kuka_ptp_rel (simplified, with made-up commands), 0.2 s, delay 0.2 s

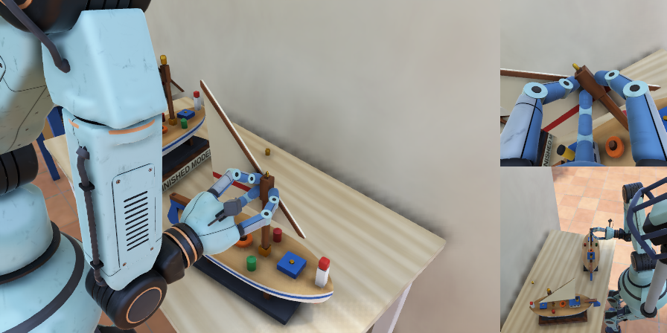R joints 70 39 144 102 99 -24, 311 -235 257, 99 14 2, 7 -35 -93, 18, tips 0 -14 146, 22 11 149, -8 8 145. Torso joints 278. Base. Camera 6 -574 614, 53 63 -57, 76 -65 -1

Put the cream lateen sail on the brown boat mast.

PTP_REL {A1 0.21, A2 0.01, A3 0.03, A4 -0.21, A5 0.01, A6 -0.04}
GRIP(2.9)
SET_thumb({thumb_x 0.0, thumb_y -4.0, thumb_z 1.3})
SET_index({index_x 4.7, index_y 1.6, index_z 1.3})
SET_middle({middle_x -9.3, middle_y 0.6, middle_z 3.3})
